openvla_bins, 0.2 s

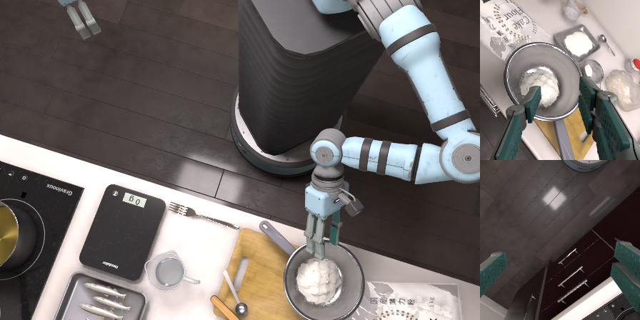R -379 -353 1062, 0 24 97, 46 86 -21, 120. L 186 181 972, 5 89 46, -78 32 -54, 48. Camera 1189, 0 -24 -97

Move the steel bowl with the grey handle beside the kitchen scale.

128 128 128 128 128 128 255 157 130 152 121 119 108 102
